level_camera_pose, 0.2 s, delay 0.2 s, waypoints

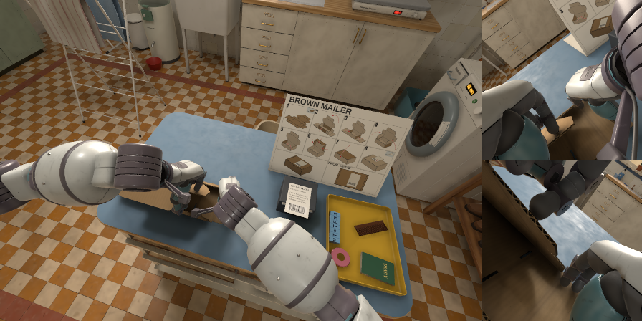R -14 708 356, -1 100 1, -1 -1 100, 97, tips 21 -2 153, 30 114 155, 5 116 153. L -122 591 315, -4 99 -14, -40 -15 -90, 28, tips 24 -25 134, 25 -91 135, 9 -55 92. Base. Camera 730, 4 79 61, 100 -5 0
R496677339499600501499499600097t500500500i500500500m500500500 L470648329496599486460485410028t500500500i500500500m500500500 B500500500

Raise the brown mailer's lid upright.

R497681339499600498498502600094t500504500i500501500m500500501 L467660321496599485461484409027i500501499
